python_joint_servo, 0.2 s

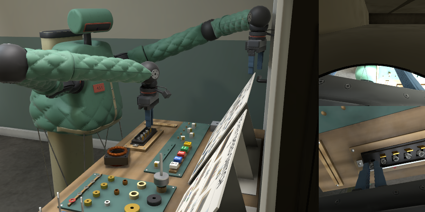R joints 121 53 -114 133 -76 79 -119, 558 -193 47, 0 0 -100, 23 -97 0, 11. L joints 115 29 -99 78 -70 98 -131, 881 125 246, 0 0 -100, 0 -100 0, 110. Torso joints 486. Camera 1260 -1221 491, -51 81 -29, 85 53 -1
right.servo_j([2.114, 0.929, -1.997, 2.315, -1.327, 1.372, -2.075])
right.gripper.move(0.011)
left.servo_j([2.005, 0.507, -1.723, 1.362, -1.221, 1.706, -2.291])
left.gripper.move(0.110)
torso.move(0.486)

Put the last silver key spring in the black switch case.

right.servo_j([2.110, 0.926, -1.999, 2.315, -1.334, 1.372, -2.073])
right.gripper.move(0.008)
